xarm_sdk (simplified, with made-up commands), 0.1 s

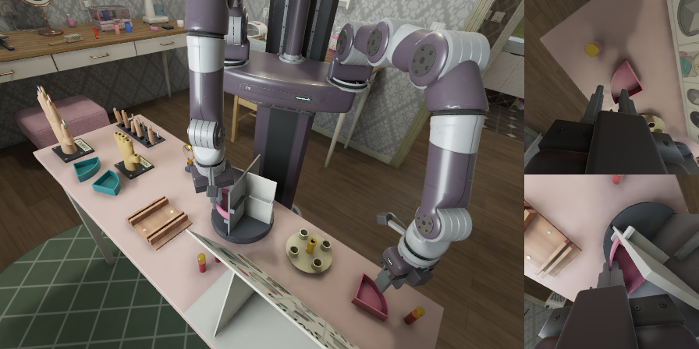R 429 -93 92, -3 5 -100, -57 82 6, 3. L 519 361 69, 0 0 -100, 45 -89 0, 30. Base. Camera 871 96 618, -74 -12 -66, -24 97 9
right.set_servo_cartesian([428.9, -93.0, 92.4, 176.6, 0.0, -145.5])
right.set_gripper_position(31)
left.set_servo_cartesian([518.5, 360.9, 68.9, 179.9, 0.0, 26.9])
left.set_gripper_position(272)
base.move(0.0, 0.0, 0.0)

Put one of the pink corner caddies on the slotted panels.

right.set_servo_cartesian([428.9, -91.8, 93.6, 176.8, 0.6, -145.5])
right.set_gripper_position(0)
left.set_servo_cartesian([518.6, 360.7, 69.0, 180.0, 0.0, 26.9])
base.move(0.1, 0.0, 0.0)
